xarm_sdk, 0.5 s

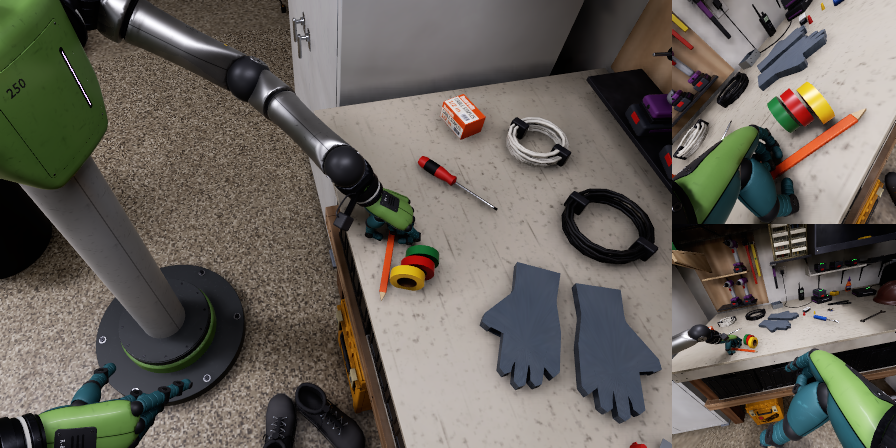R 480 -379 223, -6 70 -71, 100 9 0, 62, tips 15 -6 124, 15 99 126, 6 44 74, -10 40 66, -22 39 60. L 730 60 -4, 0 0 -100, -100 -8 0, 17, tips 17 -24 107, 17 -70 107, 6 -44 75, -10 -40 66, -21 -39 60. Camera 763 -487 864, -15 53 -83, 96 28 1
right.set_servo_cartesian([480.5, -379.1, 223.0, -179.8, -45.0, 95.0])
right.set_gripper_position(550)
right.move_thumb(14.9, -5.6, 124.4)
right.move_index(15.0, 99.5, 125.7)
right.move_middle(6.1, 43.6, 74.3)
right.move_ring(-9.8, 40.1, 65.9)
right.move_little(-21.6, 39.2, 59.6)
left.set_servo_cartesian([729.8, 59.7, -4.2, -179.9, -0.1, -85.7])
left.set_gripper_position(154)
left.move_thumb(16.7, -24.4, 106.7)
left.move_index(17.2, -69.7, 107.3)
left.move_middle(6.2, -43.7, 74.5)
left.move_ring(-9.7, -40.1, 66.1)
left.move_little(-21.4, -38.8, 59.6)

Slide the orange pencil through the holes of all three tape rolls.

right.move_thumb(15.1, -5.8, 124.7)
right.move_index(15.0, 99.6, 125.7)
right.move_middle(6.1, 43.6, 75.2)
right.move_ring(-9.9, 40.1, 66.4)
right.move_little(-21.4, 39.2, 59.6)
left.set_servo_cartesian([729.8, 59.8, -8.2, -179.9, -0.1, -85.7])
left.set_gripper_position(90)
left.move_thumb(17.7, -29.2, 106.4)
left.move_index(17.2, -63.3, 107.8)
left.move_middle(6.2, -44.1, 74.3)
left.move_ring(-9.7, -40.1, 65.5)
left.move_little(-21.7, -38.9, 59.6)
